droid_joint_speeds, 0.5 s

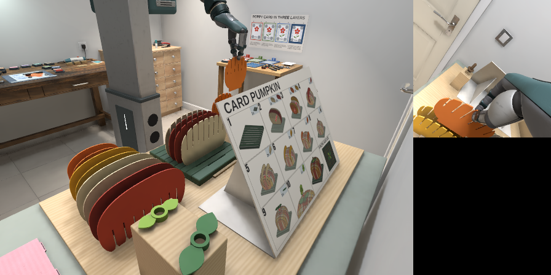R joints 100 43 123 -28 0, -11 -506 1115, -2 -9 -100, -17 -98 9, 0, tips 15 42 125, 16 55 125, 7 44 67. Torso joints 941. Base. Camera -747 -929 1246, 71 52 -47, 60 -80 1

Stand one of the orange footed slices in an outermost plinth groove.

[0.07, 0.24, -0.67, 0.45, 0.01, 1.00, 0.000, 0.000, 0.000, 0.000, 0.000, 0.000, 0.000, 0.000, 0.000, 0.000, 0.000, 0.000, 0.000]
